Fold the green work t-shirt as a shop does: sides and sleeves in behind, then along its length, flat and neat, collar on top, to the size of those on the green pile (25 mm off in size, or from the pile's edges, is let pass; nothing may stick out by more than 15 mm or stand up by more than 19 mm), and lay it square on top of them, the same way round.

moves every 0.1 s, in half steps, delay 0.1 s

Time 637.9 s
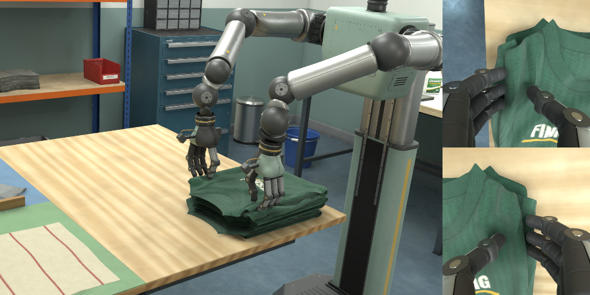C519 R500662659507599491437511577026t500477645i523521647m500521646r477521647e521558730 L538661612493599509438489578025t500522645i523479647m500479647r477479647e611555615

R501506504496500496500t500505500i500494500m500496501r500494500 L506506500503500503500t500495500i500505500m500505500r500505500
R503504503493500496500t500505500i500494500m500496500r500494500 L503502500504500504500t500495500i500505500m500505500r500505500
R501502501493500496500t500505500i500494500m500495500r500494500 L501500501506500506500i500505500m500505500r500505500
R501500504494500494500t500505500i500494500m500494500r500494500 L503500503507500507500t500495500i500505500m500505500r500505500
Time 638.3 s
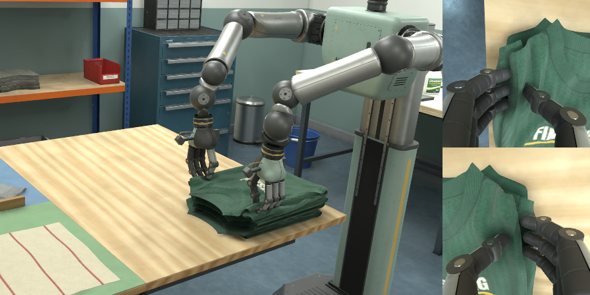C519 R500664660509599488438516577016t500483645i523514647m500516647r477514647e519559733 L538663612491599512438485577014t500517645i523485647m500485647r477485647e613556613

R501498504493500493500t500505500i500494500r500494500 L503500503508500506500t500495500i500505500m500505500r500505500
R501498501492500494500t500505500i500494500m500495500r500494500 L501500501508500506500t500495500i500505500m500506500r500505500
R501498501492500494500t500505500i500493500m500494500r500494500 L501498501507500507500t500495500i500505500m500506500r500506500
Rt500505500i500493499m500494500r500494499 L501498501506500506500t500495500i500505500m500507500r500506500
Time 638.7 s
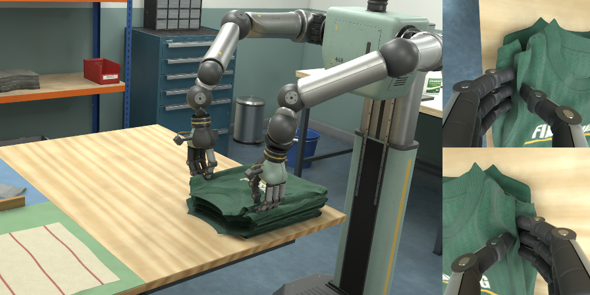C519 R500664659514598483439522576006t500488645i523507647m500511647r477508647e517560736 L538663612487598518439478576006t500513645i523490647m500489647r477490647e616558611

R503498503497500497500t500505500i500494499m500494500r500494499 Lt500494500i500506500m500507499r500506500
R503500503497500497500t500506499m500493499 L501498501501500501500t500494499i500506499m500509498r500506499
Rt500502499m500491499 Lt500498499i500506499m500505498r500506499
Rt500507497i500497499m500494497 Lt500493497i500503499m500508497r500503499
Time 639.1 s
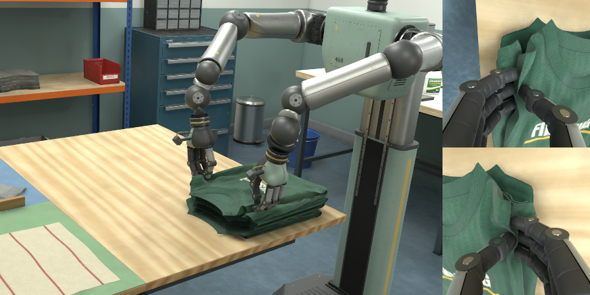C519 R500664659516597480439526575002t500489646i523502647m500508649r477502647e516561738 L538663612484597520440474575002t500511647i523495647m500491649r477496647e618558610

Rt500511495i500495498m500492496r500496498 Lt500488495i500504498m500510496r500504498
Rt500515493i500494497m500491495r500494497 Lt500485493i500505497m500511495r500505497
Rt500514494 Lt500486494
hold
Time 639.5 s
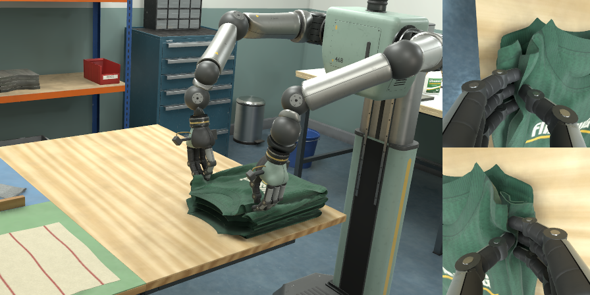C519 R500664659517596480439526575001t500490646i523499646m500508648r477501646e516561738 L538663612484597521440474575002t500511646i523497646m500492649r477499646e618558609

hold
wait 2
R499496504496500499500 L504496499503500503500
R499494507493500496500 L506496497506500506500
R499498507493500496500 L507500499507500507500
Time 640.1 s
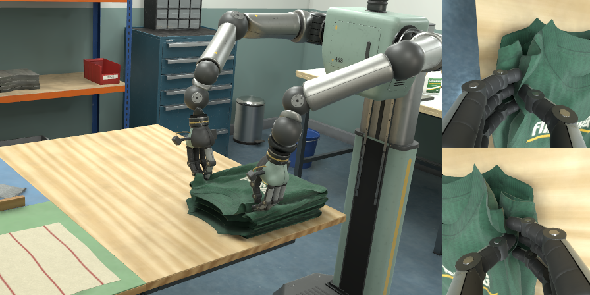C519 R499664660517596478440528575001t500490646i523497645m500509648r477500646e516561739 L539663611482596522440472575002t500511646i523498646m500491649r477499646e619558609

R500504506494500494500 L506502500507500504500
R501506501494500494500 L503506500506500503500r500503499
R504506496 L497508506504500504500
R509506494 L496510510
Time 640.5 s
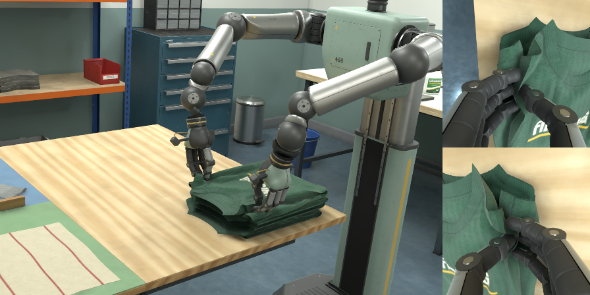C519 R499665660521594474441534573001t500490646i523497645m500509648r477500646e514563742 L539664611479594526441466573002t500511646i523498646m500491649r477500646e622560608

R511506492499500499500 L494508511
R516506487 L491506514
R517508486 L490506516
R517508486501500501500 L490506516499500499500
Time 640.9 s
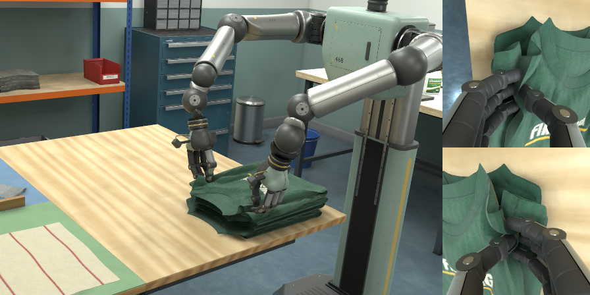C519 R501666657521594473441534573001t500491646i523497645m500509648r477500646e515564741 L537665613479594527441465573002t500511646i523498646m500491648r477500646e621562608

R517508486503500503500 L490504513497500497500
R517508486503500503500 L491504511497500497500
R514508489504500501500 L493504510497500497500m500512496
R510508493
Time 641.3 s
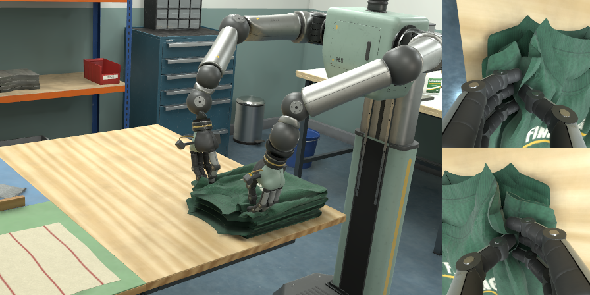C519 R503666655519595475441532574001t500491646i523497645m500509648r477500646e517564738 L536666615480595525441468574002t500511646i523498646m500491648r477500646e618562610

R509508494500498500500 L499502507
hold
hold
hold
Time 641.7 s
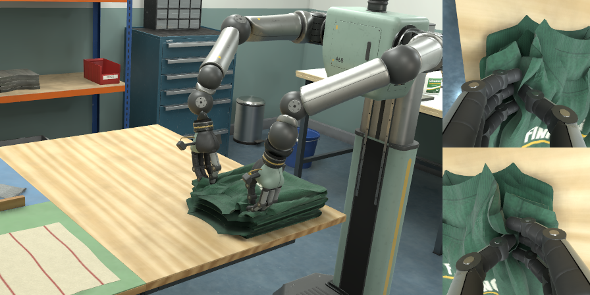C519 R504666654519595476440531574001t500491646i523497645m500509648r477500646e518564736 L535666616481595525440469574002t500511646i523498646m500491649r477500646e617562610

L500504503
hold
hold
hold
hold
R506508500
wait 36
R508506497 L499502507
R510506493 L496502510
R511506492m500489496 L493502513
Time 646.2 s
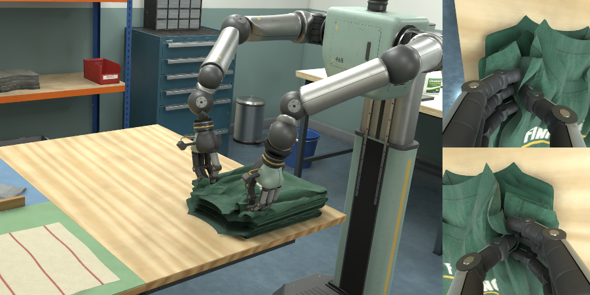C519 R504666653519595476440531574001t500491645i523497645m500510648r477500646e518564736 L535666616481595525440469574002t500511646i523498646m500491649r477500646e617562610

R513504493 L493500513
R513504493 L493500513
R510504493 L494502511
R509502494 L497500508
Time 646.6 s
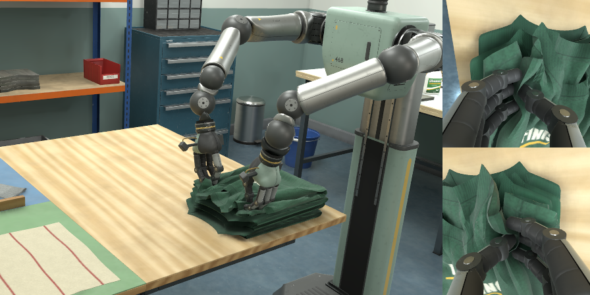C519 R506666652519595476440531574001t500491645i523497645m500510648r477499646e518564734 L533666618481595525440469574002t500511646i523498646m500491649r477500646e616562611

R508500497 L500496506
R506494500499500499500 L500492506
R503486503497500497500 L500484503503500503500
R500478506493500496500 L503478500504500504500
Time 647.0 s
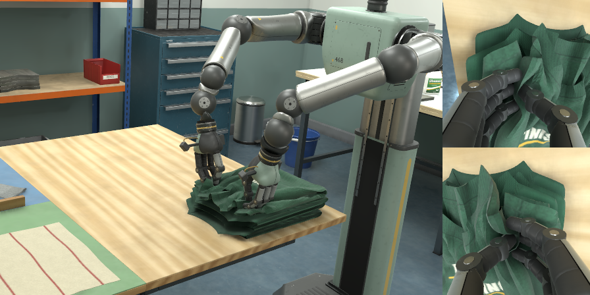C519 R507665651520595475440532573001t500491645i523497645m500510648r477499646e519564734 L533665619481595525441468574002t500511646i523498646m500491649r477500646e616562611

R499474510492500494500 L506474497506500506500
R494474514492500491500 L508472497508500509500
R493472516492500491500 L513472493511500509500
R490474518489500491500 L516474487511500509500
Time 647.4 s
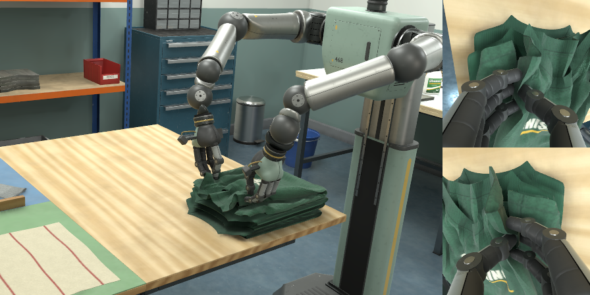C519 R506660653525592470442539571000t500492645i523497645m500510648r477497645e515562739 L534659618476592530442461572002t500511646i523498646m500491649r477500646e620560608

R487478524489500491500 L517476486511500509500
R484484527490500493500 L516482487508500509500
R484488527493500493500 L516488487507500507500
R490494521494500494500 L514494489506500506500
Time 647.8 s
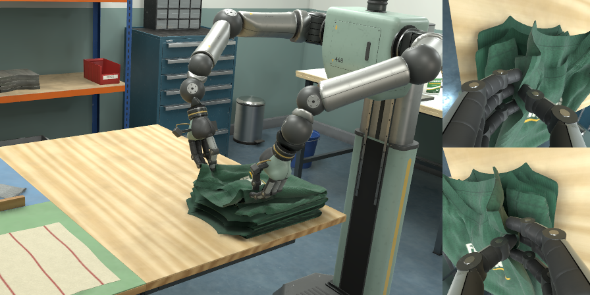C519 R502655657529588463444547568000t500492645i523497645m500510648r477497644e511561749 L537655614470588537445453569002t500511646i523498646m500491649r477500646e628560605

R493498516496500496500 L511498492
L507498496503500500500
R499498504
hold
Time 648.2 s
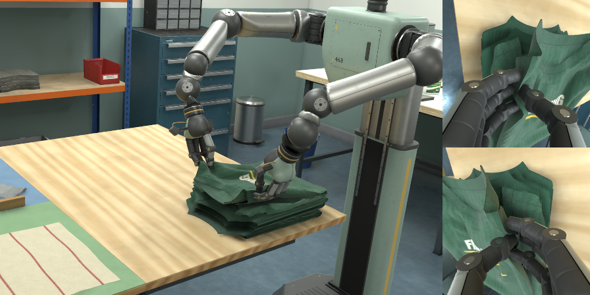C519 R501655659532586461445550567000t500492645i523497645m500510648r477497644e510561753 L539654613469586539446450567002t500511646i523498646m500491649r477500646e631560603

hold
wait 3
R501498504496500499500 L503498500503500503500
R500500506493500496500 L506500497506500506500
R497502506490500493500 L510502493508500509500
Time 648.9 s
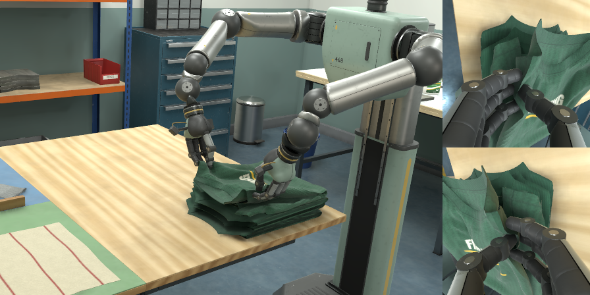C519 R501655659532586460446551566000t500492645i523497645m500510648r477497644e510562753 L539655613468586540446449567002t500511646i523498646m500491649r477500646e631560603

R497502503489500491500 L510504490510500510500
R499506504489500489500 L509506489513500510500
R496510504486500489500 L507508490513500510500
R496514504486500489500 L507514493514500511500
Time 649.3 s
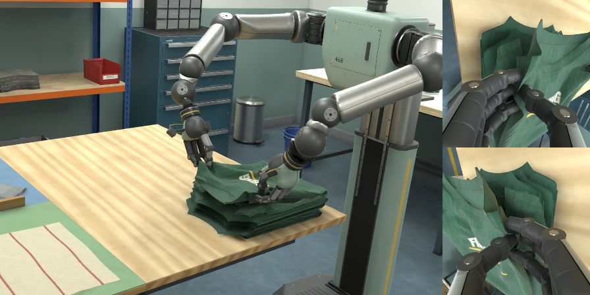C519 R500656660538580454449559562000t500492645i523497645m500510648r477497644e509565757 L540656610463580547450440563002t500511646i523498646m500491649r477500646e635564602

R497516506486500489500 L504516496513500513500
R497518506486502489500 L504518496511500511500
R500518506487502490500 L504516499511500509500
R501516504490500493500 L504516501510500507500
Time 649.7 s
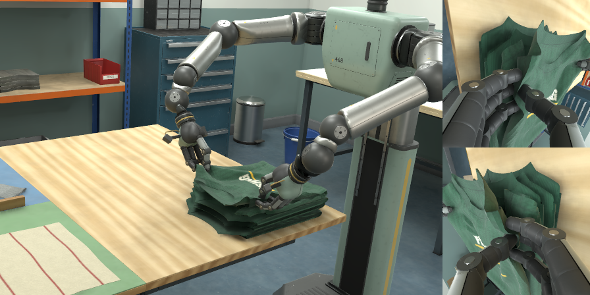C519 R499659660544572446455570556000t500492645i523497645m500510648r477497644e508572760 L541659609457572554455431556002t500511646i523498646m500491649r477500646e637570602

R501514504492500494500 L503514503507500507500
R500512503493500496500 L504512501506498506500
R500510503 L503508500504498504500
R503504503499500499500 L501504501
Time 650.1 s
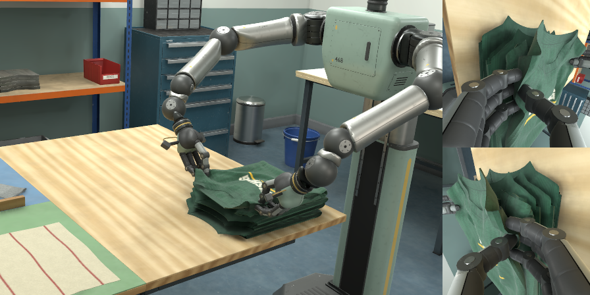C519 R499663660547566442458575551000t500492645i523497645m500510648r477496644e509578761 L541663609453566559458425552002t500511646i523498646m500491649r477501645e638575602

hold
hold
R501498501
hold
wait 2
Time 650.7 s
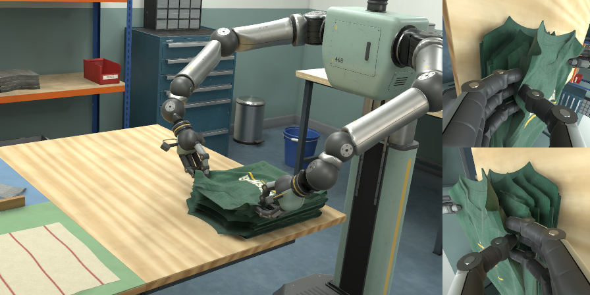C519 R499664660547565441459576551000t500492645i523497645m500510648r477496644e509578760 L541663609453565559459424551002t500511646i523498646m500491649r477501645e638576602

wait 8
R501498504 L501498501
R500498506 L504498499
R497498508 L506500497
R496498510 L507500496
R497498508 L506500497
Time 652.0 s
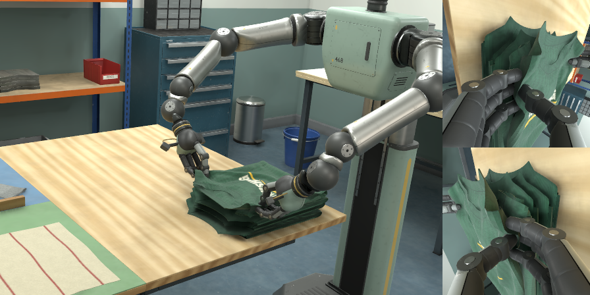C519 R499664661548565441459576551000t500492645i523497645m500510648r477496644e509578761 L541663608453565559459424551002t500511646i523498646m500491649r477501645e638576602

R497498506 L506500497
R499498504
hold
hold
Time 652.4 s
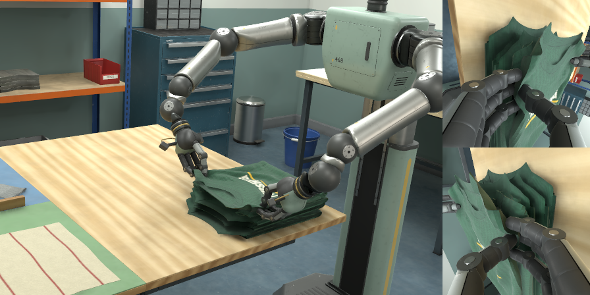C519 R498664662547565441459576551000t500492645i523497645m500510648r477496644e509578761 L542664607453565559459424551002t500511646i523498646m500491649r477501645e638576602

R504498501 L501496504
Rt500505497i500505501m500494497r500506502 L500494506t500492496i500498500m500506497r500496500
R503496500t500490500i500518503m500507499r500519503 L499492504t500507498i500485501m500492498r500482501
R503494500t500478500i500531502m500516498r500531502 L500492503t500519499i500476501m500481498r500476501
R501494501501500501500t500475500i500525501m500520499r500525501 L501494501499500499500t500522499m500483498r500474501
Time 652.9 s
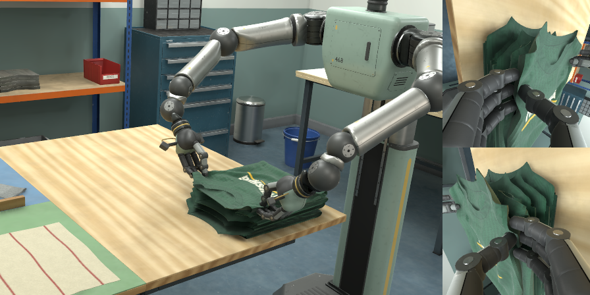C519 R498663661547565441459576551005t500490645i523505646m500512647r477506646e509578761 L542663608453565559459424551006t500512645i523491646m500489647r477492646e638576602

R500496506503500503500t500481500i500519500r500519500 L503494500497500497500i500482500m500483499r500481500
R497496508504500504500i500510500r500510500 L504494499496500496500t500509500m500491500r500489500
R496494510506500506500t500496500i500506500 L507496496493500496500
R496492510507500507500 L510496496490502493500
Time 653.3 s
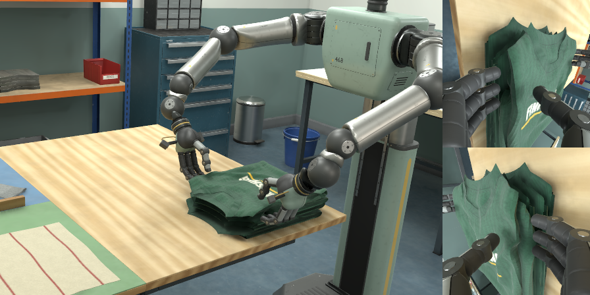C519 R497663662546568443457573553044t500468645i523528647m500530647r477529647e509577761 L542662607454568557457427553043t500531645i523471647m500471646r477470646e638574602

R496494513511500509500 L510494496490502490500
R496494516511500509500 L509490494489500491500
R496490513511500509500 L511490494489500491500
R499488513511500509500 L510486496489500491500
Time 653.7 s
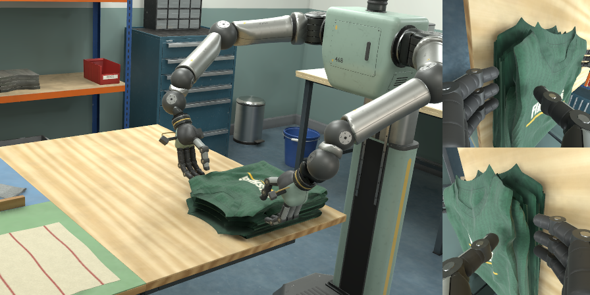C519 R496662665542575448453566558045t500468645i523530647m500531647r477530647e508572761 L544662605459575552453434559044t500532645i523469647m500470647r477470646e638570601

R499484510510500510500 L508484500490500493500
R500484508507500507500 L507484501493500493500
R501484504504500504500 L504484501496500496500
R503490503 L503490503
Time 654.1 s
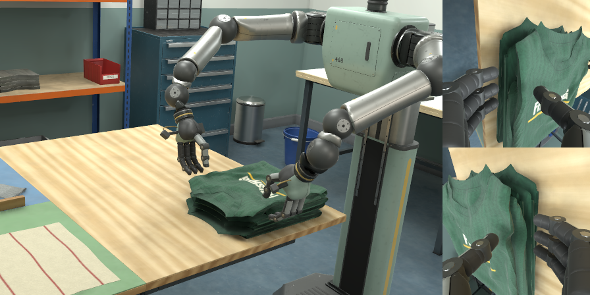C519 R495659666537580453449560562045t500468645i523530647m500531647r477530647e508567761 L546659604463580547450440563044t500532645i523469647m500470647r477470646e638565601

L501496501499500499500
hold
hold
R501486504 L503486503
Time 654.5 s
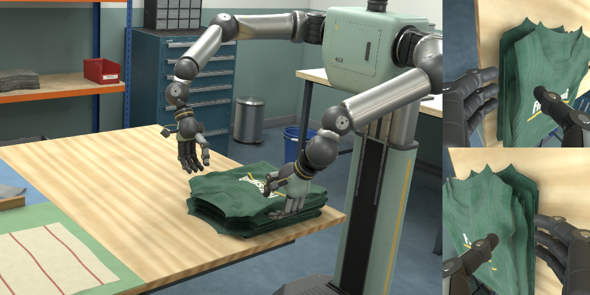C519 R495658666537581454449559563045t500468645i523530647m500531647r477530647e508566761 L546658604464581546449441563044t500532645i523469647m500470647r477470646e638564601

R503474503 L503474503
R504472501 L501472504
R504478499 L499476507
R507480490 L489478511
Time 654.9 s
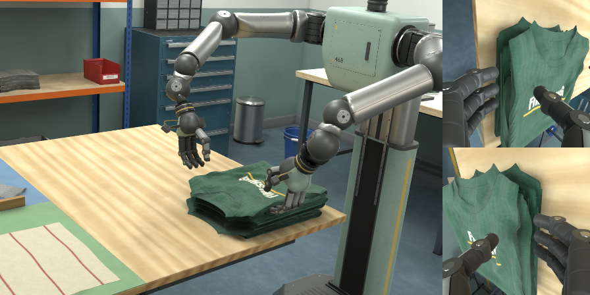C519 R496654666537581454449559563045t500468645i523530647m500531647r477530647e507564762 L546654604464581546449441563044t500532645i523469647m500470647r477470646e639562601

R513484482 L482484518
R518490473 L476490527
R520494469 L473494530
R523498466 L470498532
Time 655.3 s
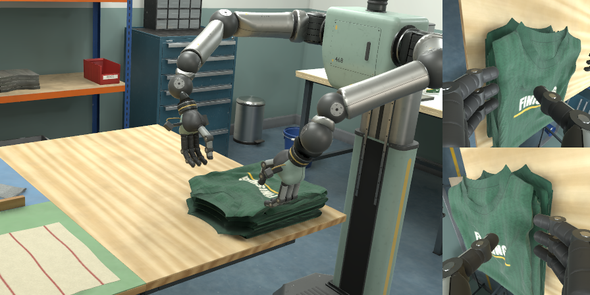C519 R498651661537581454449559563045t500468645i523530647m500531647r477530647e508562760 L541651608464581546449441563044t500532645i523469647m500470647r477470646e637561601

R524502468 L470502532
R521508473 L474508528
R516512479500500500500 L480512523
R510516487 L489516514
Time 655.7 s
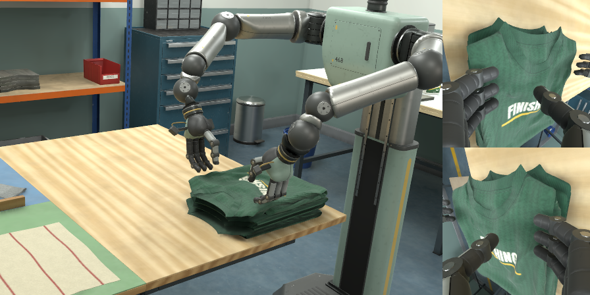C519 R503653654537581454449559563045t500468645i523530647m500531647r477530647e510564754 L535653614464581546449441563044t500532645i523469647m500470647r477470646e632562603

R506518497 L496520507
R504524501 L500524503
R501524501 L501522501
R500514503 L503514503
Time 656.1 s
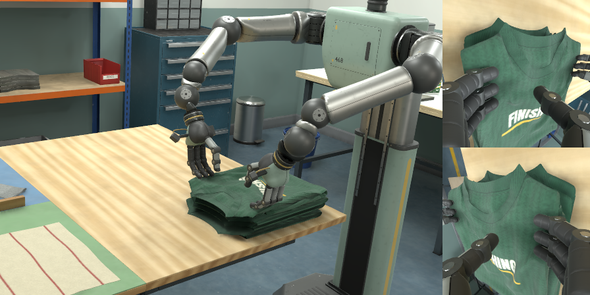C519 R504658653537581454449559563045t500468645i523530647m500531647r477530647e511567751 L534657615464581546449441563044t500532645i523469647m500470647r477470646e630565604

R501504504
L501498501
hold
hold
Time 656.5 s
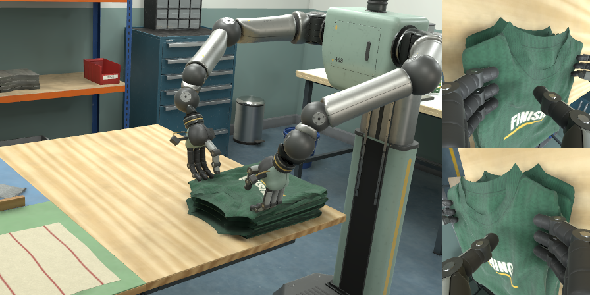C519 R504659653537581454449559563045t500468645i523530647m500531647r477530647e511568750 L534659615464581546449441563044t500532645i523469647m500470647r477470646e629566604

R501502501 L501500501
R501506501 L501504501
R501510501 L503506503
R500510503 L501506504
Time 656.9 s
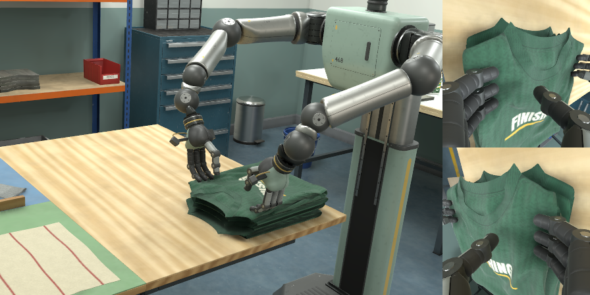C519 R504660653537581454449559563045t500468645i523530647m500531647r477530647e511569750 L534660615464581546449441563044t500532645i523470647m500470647r477470646e629566604

R501512504 L500506503
R503512503i500501500r500501500 L501506501
R503512503m500501500 L503506503
R504512501 L501506501
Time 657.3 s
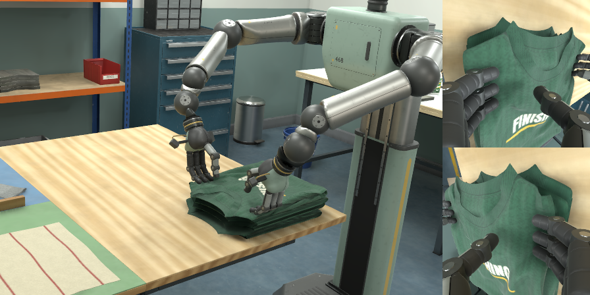C519 R503662653537581454449559563043t500468645i523528646m500529646r477528646e511570749 L534661615463581546449441563044t500532645i523470646m500470647r477470646e629567604

Ri500504501m500503501r500504501
Rm500504501 L501506501r500499501
R504510501i500505501r500505501 L501506501
Ri500506501m500505501r500506501 L501506501m500498500
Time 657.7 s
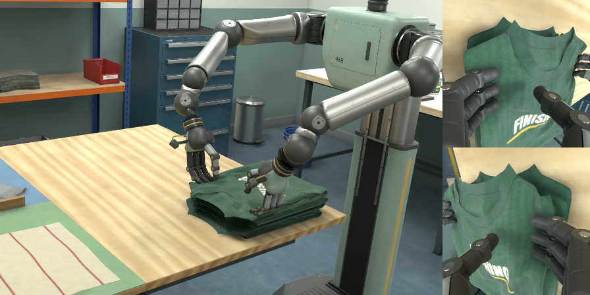C519 R503662653536581454449559563042t500468645i523528646m500528646r477528646e511570749 L534662615464581546449441563043t500532645i523471646m500471646r477471646e628568605

R504512501m500506501 L500506503i500498501r500498501
Ri500507501r500507501 L500508503m500497500r500497501
Rm500506502 Li500497501
Ri500508502m500507502r500508502 Lm500496501r500496501
Li500496501
Ri500508502r500508502 Lm500495501r500495501
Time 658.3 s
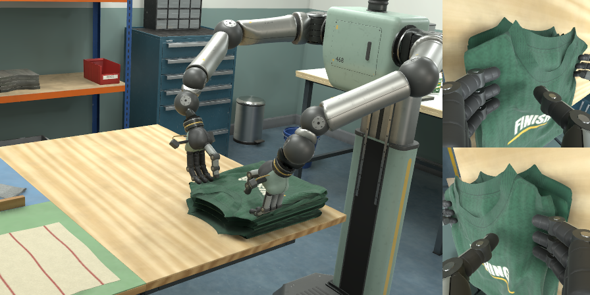C519 R503662653536581454449559563043t500468645i523529646m500529646r477529646e512570749 L534662615464581546449442563043t500532645i523471646m500471646r477471647e628568605

Ri500508502m500507502
Li500496501
Ri500508501m500507501r500508501 Li500495501m500495501r500495501
Ri500509501
Rm500508501r500509501 Lr500494501
Lm500494501r500494500
hold
R503512503 L501506501i500495500
R501500504 L501494501
R501482504i500509502 L501476501
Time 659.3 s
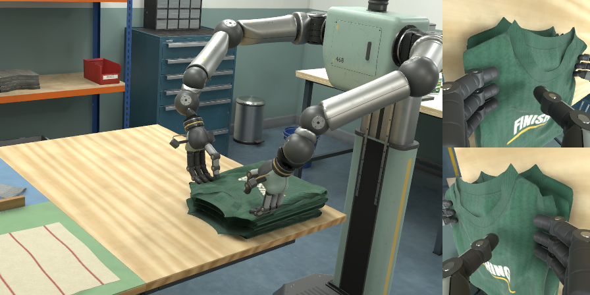C519 R504662653536581454449559563045t500468645i523530646m500531646r477531646e512570749 L534662616464581546449441563045t500532645i523470647m500470646r477470646e628568605

R503472506 L504466501i500496501r500495501
R508468509i500505501r500504501 L507464507i500500501r500498501
R518468518i500499500m500497500r500497500 L518466516i500503500m500502500r500503500
R528472526i500494499m500495499r500494499 L530474524m500504500
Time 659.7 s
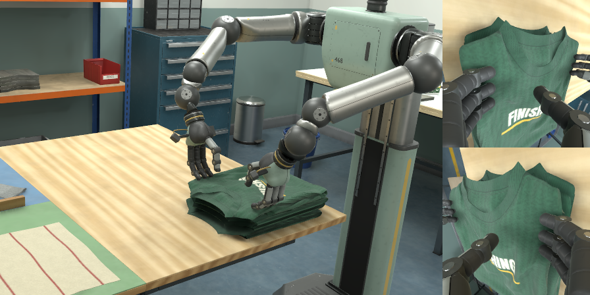C519 R504656654537581454449559563051t500468645i523538648m500537648r477538648e510567752 L535655616464581546449441563049t500532645i523466647m500465647r477465647e630565604

R537484531i500493499m500494499r500493499 L538484530r500504500
R539492534 L541492533
R537498534i500497499 L539498531i500501500
R532504530 L534504528r500501500
